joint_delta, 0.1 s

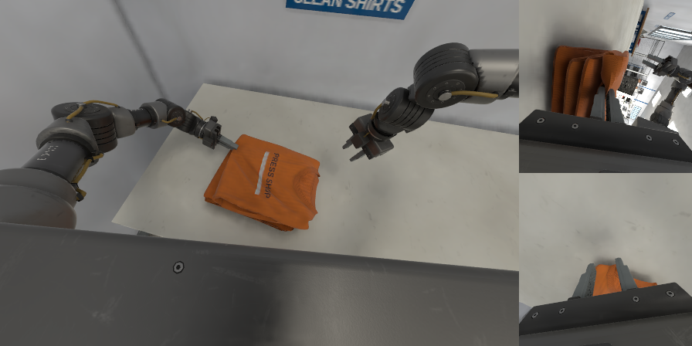R joints 103 43 -109 120 -68 -6 48, 493 -255 172, 18 10 -98, -87 -45 -21, 36. L joints 70 32 -103 60 -31 65 -58, 548 141 80, -27 -91 -31, -8 -30 95, 5. Torso joints 766. Base. Head 5 60. Camera 117 6 645, 50 4 -87, 9 -100 0

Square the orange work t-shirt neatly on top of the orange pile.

L498505507507500492503537 B500500500 E500500
